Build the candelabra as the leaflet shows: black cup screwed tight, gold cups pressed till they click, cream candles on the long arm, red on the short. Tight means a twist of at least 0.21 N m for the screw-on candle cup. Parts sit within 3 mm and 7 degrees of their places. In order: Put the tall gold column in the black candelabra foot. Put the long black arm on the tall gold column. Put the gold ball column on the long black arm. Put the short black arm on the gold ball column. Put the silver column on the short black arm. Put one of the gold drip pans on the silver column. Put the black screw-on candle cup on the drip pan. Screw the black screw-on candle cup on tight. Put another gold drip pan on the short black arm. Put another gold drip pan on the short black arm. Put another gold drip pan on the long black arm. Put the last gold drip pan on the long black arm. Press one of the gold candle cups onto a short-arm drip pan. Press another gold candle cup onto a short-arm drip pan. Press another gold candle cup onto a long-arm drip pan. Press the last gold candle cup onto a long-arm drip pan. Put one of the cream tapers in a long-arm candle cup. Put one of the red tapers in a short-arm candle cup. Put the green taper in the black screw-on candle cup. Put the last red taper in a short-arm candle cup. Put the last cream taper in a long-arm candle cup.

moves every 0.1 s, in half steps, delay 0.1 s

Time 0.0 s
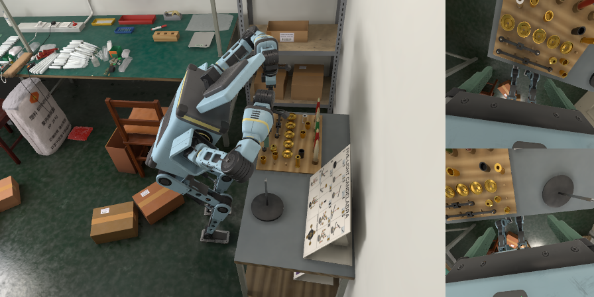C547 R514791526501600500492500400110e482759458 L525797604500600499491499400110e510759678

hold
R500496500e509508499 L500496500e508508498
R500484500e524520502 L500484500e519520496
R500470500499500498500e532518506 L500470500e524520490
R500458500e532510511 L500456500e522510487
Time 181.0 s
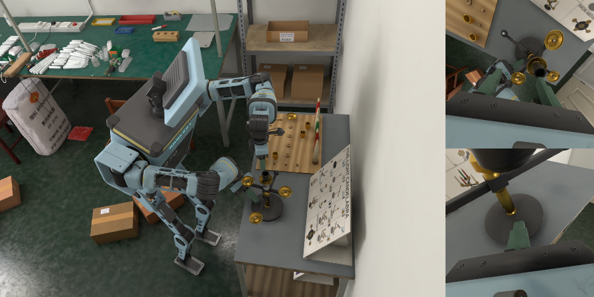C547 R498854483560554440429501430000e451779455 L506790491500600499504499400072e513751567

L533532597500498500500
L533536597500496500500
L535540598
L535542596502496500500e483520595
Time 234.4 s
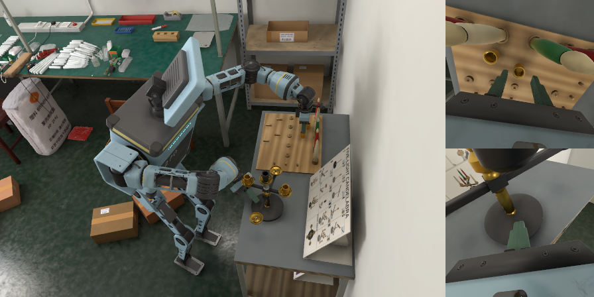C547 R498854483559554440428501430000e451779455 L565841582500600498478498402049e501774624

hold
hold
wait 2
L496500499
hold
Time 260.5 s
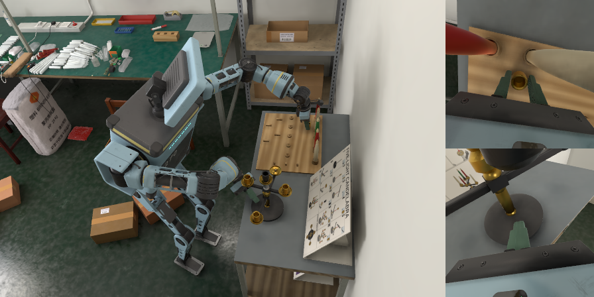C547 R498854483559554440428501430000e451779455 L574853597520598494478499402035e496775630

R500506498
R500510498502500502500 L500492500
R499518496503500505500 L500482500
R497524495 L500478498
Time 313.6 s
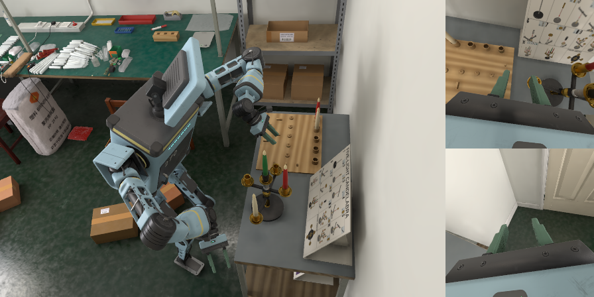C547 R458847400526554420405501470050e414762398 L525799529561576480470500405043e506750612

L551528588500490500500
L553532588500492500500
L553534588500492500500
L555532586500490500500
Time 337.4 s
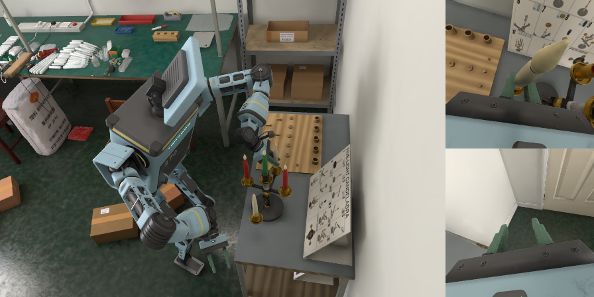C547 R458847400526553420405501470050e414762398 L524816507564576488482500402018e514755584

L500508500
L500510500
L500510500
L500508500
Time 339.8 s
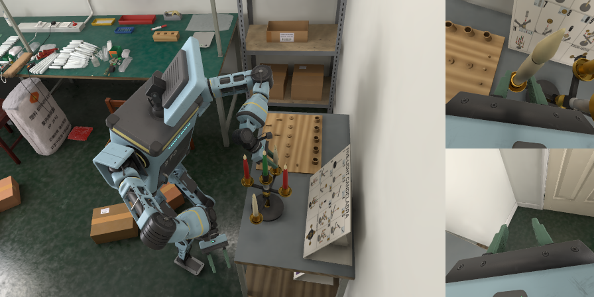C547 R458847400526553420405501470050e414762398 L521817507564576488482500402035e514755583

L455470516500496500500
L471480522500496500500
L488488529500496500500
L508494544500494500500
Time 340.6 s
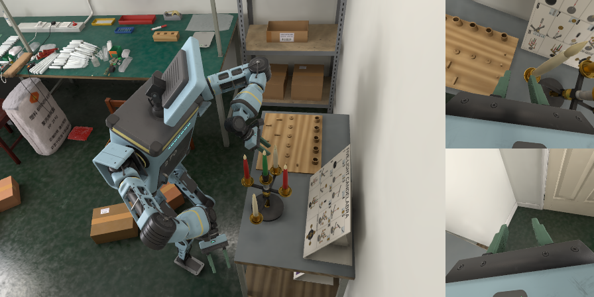C547 R458847399526553420405501470050e414762398 L515810521565576492488499401038e512751596

L563498555502492500500
L549498543500494500500
L530496530
L516496518500498500500
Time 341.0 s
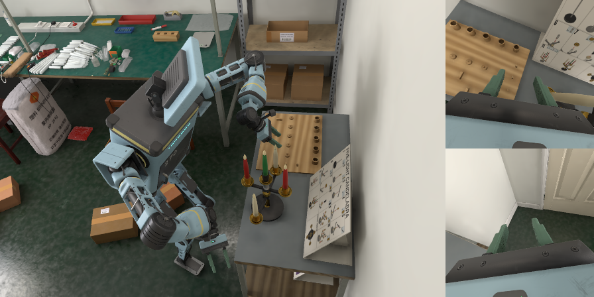C547 R458847400526553420405501470050e414762398 L530809535565576496494500400060e507754612

hold
hold
hold
hold
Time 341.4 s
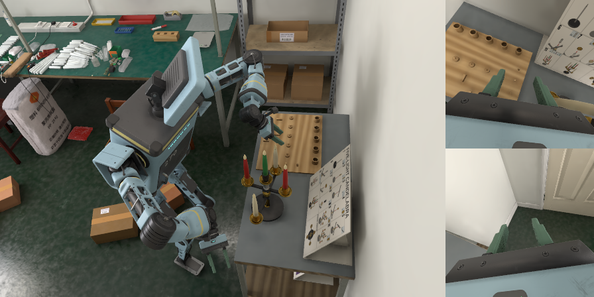C547 R458847399526553420405501470050e414762398 L532809537565576496495499400060e506754614

hold
hold
hold
hold
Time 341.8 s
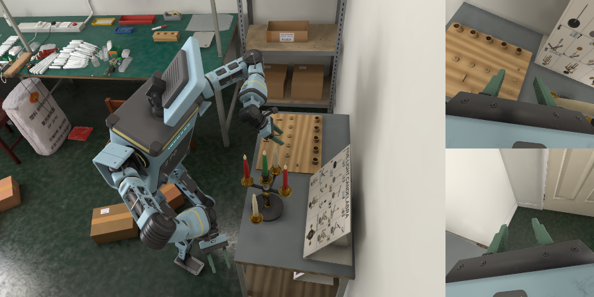C547 R458847400526553420405501470050e414762398 L532809537565576496495500400060e506754614

hold
hold
hold
hold
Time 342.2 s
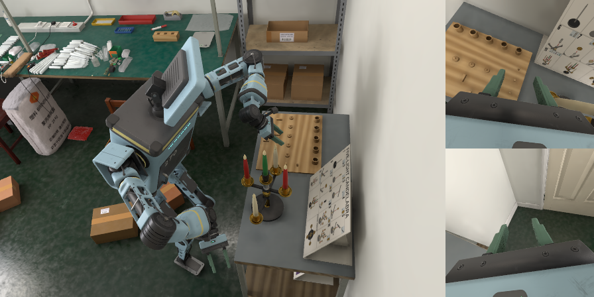C547 R458847400526553420405501470050e414762398 L532809537565576496495500400060e506754614

done
